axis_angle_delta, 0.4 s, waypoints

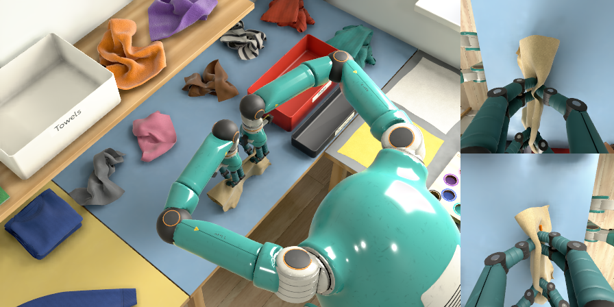R 481 -81 86, -1 0 -100, -100 1 1, 0, tips 0 -9 144, 12 7 145, -12 7 145. L 485 29 83, 0 -1 -100, 100 1 0, 0, tips 0 5 144, 12 -8 146, -12 -8 145. Base. Camera -197 725 1614, 40 -41 -82, -76 -65 -4

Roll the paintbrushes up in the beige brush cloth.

right position: 0.9 0.0 1.3; rotation: -0.06 -0.08 0.99 0.5; thumb: 0.0 0.9 -0.4; index: 0.0 -0.7 -0.3; middle: 0.0 -0.7 -0.3
left position: 0.8 0.1 1.3; rotation: 0.12 0.99 0.06 0.8; thumb: 0.0 -0.9 -0.4; index: 0.0 0.7 -0.3; middle: 0.0 0.7 -0.3
base: 0.0 0.0 0.0
